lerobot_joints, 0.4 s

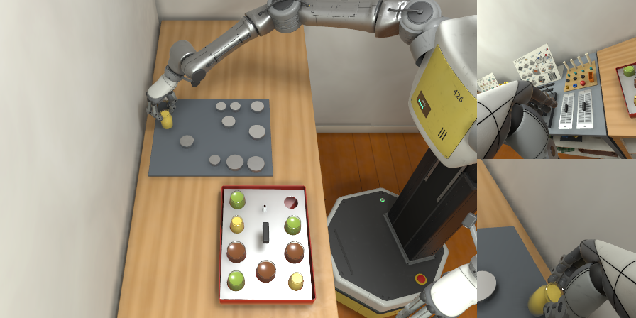R joints 66 51 -81 55 93 -33 1, 825 -418 82, -1 0 -100, 96 27 -1, 27, tips 15 26 134, 26 69 136, 7 70 135, -11 43 66. L joints 66 132 -65 133 -91 52 -133, 384 448 362, 0 0 -100, -95 -30 0, 104, tips 9 10 133, 25 -112 135, 6 -113 135, -11 -113 131. Torso joints 790. Base. Camera 809 595 1268, -13 -54 -83, -97 24 0
{"right_j1.pos": 66.0, "right_j2.pos": 51.4, "right_j3.pos": -80.5, "right_j4.pos": 55.2, "right_j5.pos": 92.7, "right_j6.pos": -32.9, "right_j7.pos": 0.8, "right_grip.pos": 26, "right_thumb_x.pos": 14.6, "right_thumb_y.pos": 26.4, "right_thumb_z.pos": 134.3, "right_index_x.pos": 26.0, "right_index_y.pos": 68.9, "right_index_z.pos": 135.6, "right_middle_x.pos": 7.0, "right_middle_y.pos": 69.8, "right_middle_z.pos": 135.0, "right_ring_x.pos": -10.8, "right_ring_y.pos": 43.4, "right_ring_z.pos": 65.8, "left_j1.pos": 66.3, "left_j2.pos": 131.6, "left_j3.pos": -65.1, "left_j4.pos": 132.8, "left_j5.pos": -90.8, "left_j6.pos": 51.6, "left_j7.pos": -133.2, "left_grip.pos": 100, "left_thumb_x.pos": 8.8, "left_thumb_y.pos": 9.9, "left_thumb_z.pos": 133.1, "left_index_x.pos": 24.9, "left_index_y.pos": -112.5, "left_index_z.pos": 134.8, "left_middle_x.pos": 6.5, "left_middle_y.pos": -112.6, "left_middle_z.pos": 135.3, "left_ring_x.pos": -11.4, "left_ring_y.pos": -113.2, "left_ring_z.pos": 131.3, "t1.pos": 789.7, "forward.pos": 0.0, "left.pos": 0.0, "turn_left.pos": 0.0}

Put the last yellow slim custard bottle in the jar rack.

{"right_j1.pos": 70.3, "right_j2.pos": 59.1, "right_j3.pos": -85.7, "right_j4.pos": 73.7, "right_j5.pos": 82.1, "right_j6.pos": -32.6, "right_j7.pos": 18.1, "right_grip.pos": 11, "right_thumb_x.pos": 16.6, "right_thumb_y.pos": 45.6, "right_thumb_z.pos": 129.4, "right_index_x.pos": 23.9, "right_index_y.pos": 59.1, "right_index_z.pos": 132.8, "right_middle_x.pos": 6.9, "right_middle_y.pos": 62.6, "right_middle_z.pos": 132.2, "right_ring_x.pos": -10.9, "right_ring_y.pos": 45.3, "right_ring_z.pos": 60.8, "left_j1.pos": 66.3, "left_j2.pos": 131.6, "left_j3.pos": -65.2, "left_j4.pos": 132.9, "left_j5.pos": -91.0, "left_j6.pos": 51.4, "left_j7.pos": -133.2, "left_grip.pos": 100, "left_thumb_x.pos": 8.8, "left_thumb_y.pos": 9.9, "left_thumb_z.pos": 133.1, "left_index_x.pos": 24.9, "left_index_y.pos": -112.5, "left_index_z.pos": 134.8, "left_middle_x.pos": 6.5, "left_middle_y.pos": -112.6, "left_middle_z.pos": 135.3, "left_ring_x.pos": -11.4, "left_ring_y.pos": -113.2, "left_ring_z.pos": 131.3, "t1.pos": 790.7, "forward.pos": 0.0, "left.pos": 0.0, "turn_left.pos": 0.0}
